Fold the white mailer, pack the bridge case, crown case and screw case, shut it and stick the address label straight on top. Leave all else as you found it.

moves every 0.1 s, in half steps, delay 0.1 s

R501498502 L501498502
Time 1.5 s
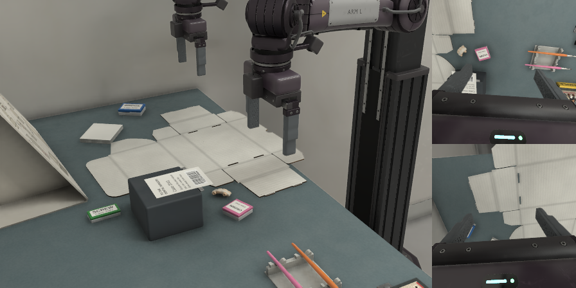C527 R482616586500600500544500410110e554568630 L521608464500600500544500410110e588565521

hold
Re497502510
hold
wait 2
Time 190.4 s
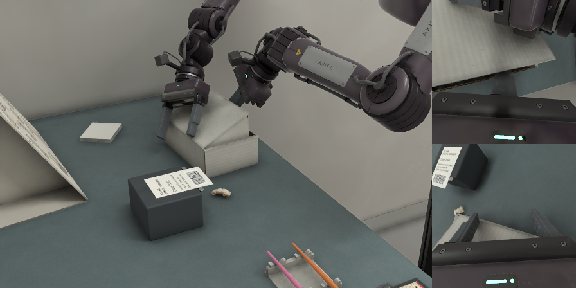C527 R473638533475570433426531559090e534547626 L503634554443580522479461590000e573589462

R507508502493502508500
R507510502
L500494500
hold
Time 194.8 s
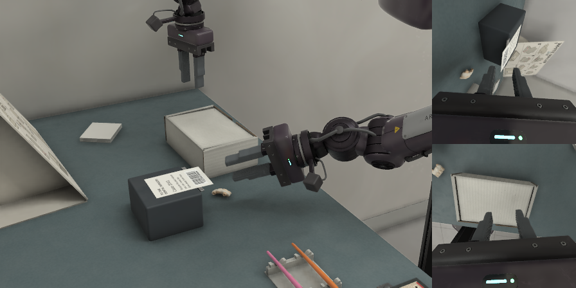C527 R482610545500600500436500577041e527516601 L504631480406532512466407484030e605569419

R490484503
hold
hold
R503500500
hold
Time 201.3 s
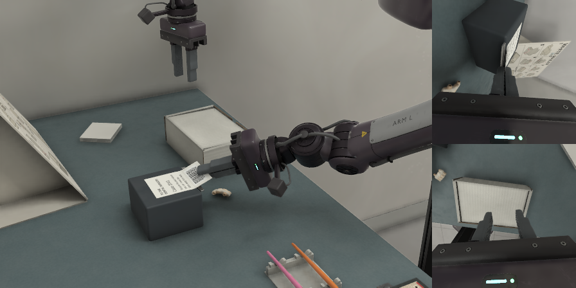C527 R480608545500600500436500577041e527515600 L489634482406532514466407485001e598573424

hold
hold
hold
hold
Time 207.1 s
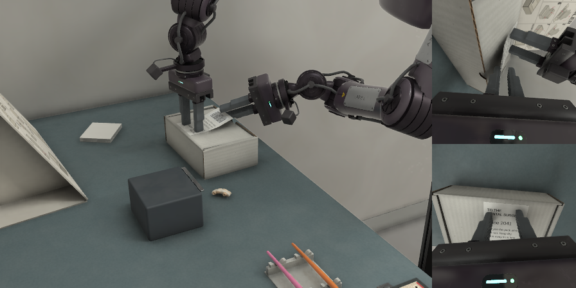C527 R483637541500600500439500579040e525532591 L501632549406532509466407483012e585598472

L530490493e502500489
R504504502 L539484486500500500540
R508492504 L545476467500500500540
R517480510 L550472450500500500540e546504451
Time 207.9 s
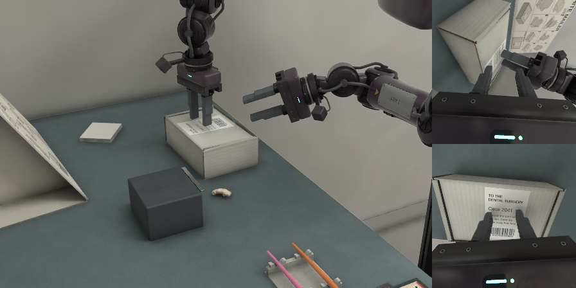C527 R490634544500600500439500579041e525530600 L517623533406533509466407483052e602598454

R504522502 L506494481500498500500
R501504502
R508490504
R517476510
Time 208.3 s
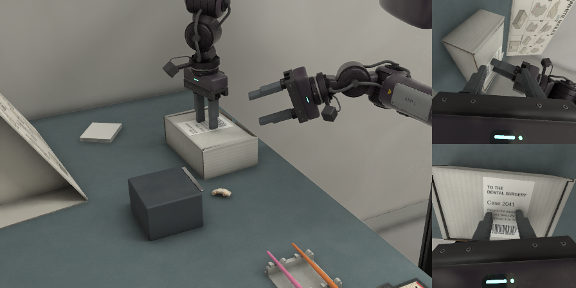C527 R492637545500600500439500579041e525530600 L518622529406533509466407483060e603598452

R533476518
R548494524
R536514518
R517526510
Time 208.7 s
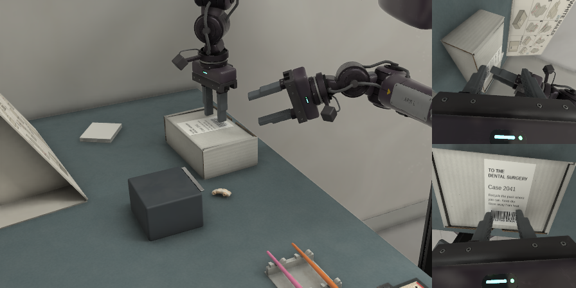C527 R499635549500600500439500579041e526529607 L518622529406532509467407483060e603598452

R505520504
hold
hold
hold
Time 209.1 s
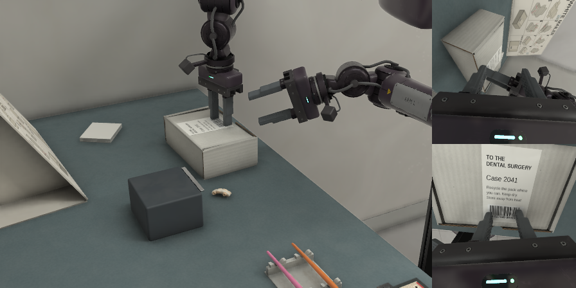C527 R500637550500600500439500579041e526530607 L518622529406532509466407483060e603598453

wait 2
R501490502
R499474506
R494450512
R485430521500500500530
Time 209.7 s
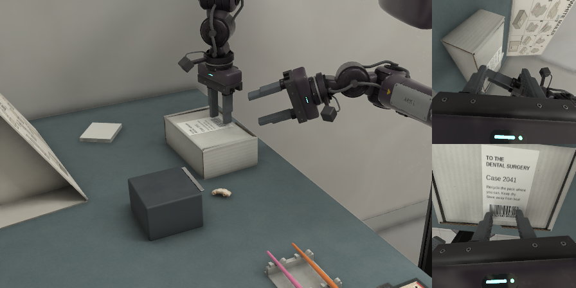C527 R499634550500600500439500579041e527527610 L518622529406533509466407483060e603598453

R474416532e510448527
R467412539
R464420542
R466434538
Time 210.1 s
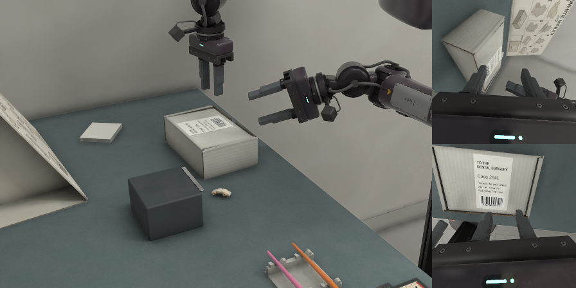C527 R493616558500600500439500579046e530516616 L518622529406532509466407483060e603598452

R473452527
R485470516
R495486506
hold
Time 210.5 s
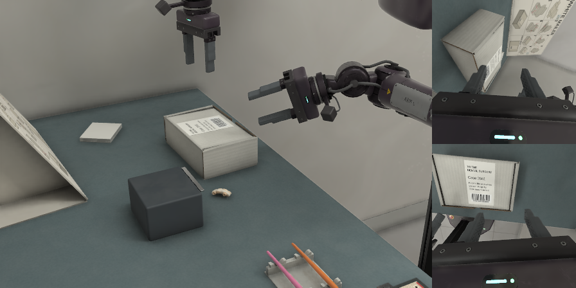C527 R488607563500600500439500579071e531513618 L518622530406533509466407483060e603598452

R503498500
hold
hold
L506490491
L510480480
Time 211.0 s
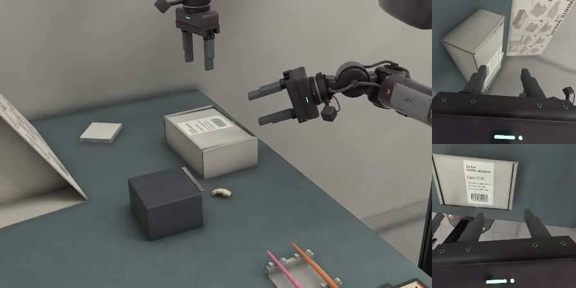C527 R488607563500600500439500579071e531513618 L518622529406533509466407483060e603597452

L517466463e527484465
L522452446e539478452
L526446441
L523448443
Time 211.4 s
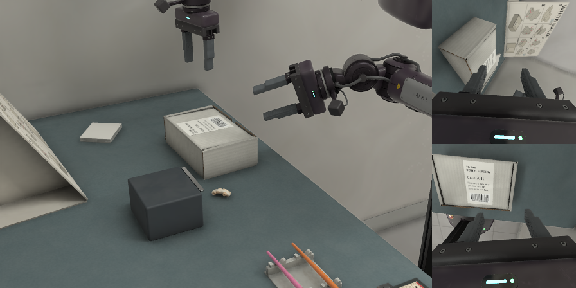C527 R488607563500600500439500579071e531513618 L522613520406533509466407483060e609593442

L515458457
L511474474
L507488490
L503496498
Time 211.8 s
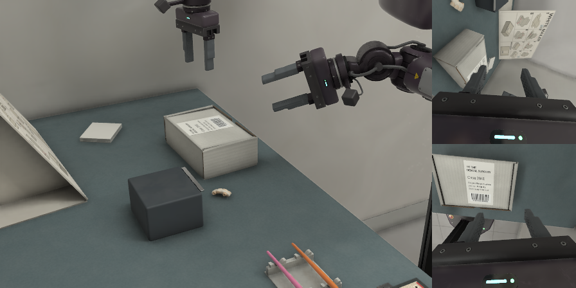C527 R488607563500600500439500579071e531513618 L525606512406533509466407483060e611588436

hold
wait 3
L504500502
hold
hold
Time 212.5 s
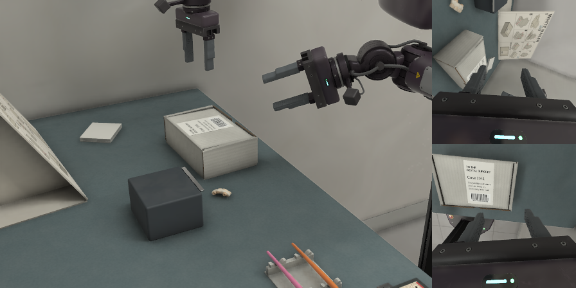C527 R488607563500600500439500579071e531513618 L525606512406533509466407483060e612588436

hold
hold
hold
hold
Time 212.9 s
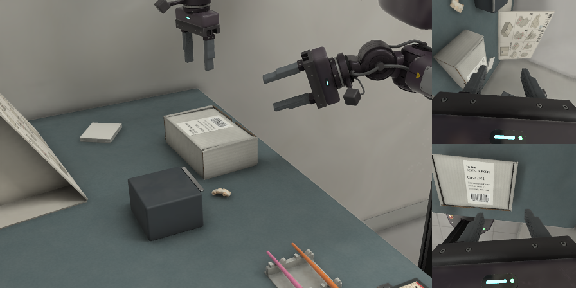C527 R488607563500600500439500579071e531513618 L525606512406533509466407483060e612588436

hold
hold
hold
hold
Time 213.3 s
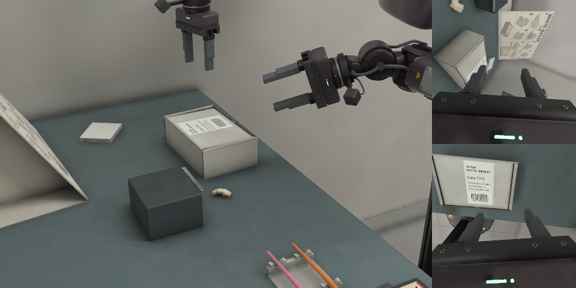C527 R488607563500600500439500579071e531513618 L525606512406533509466407483060e612588436

done
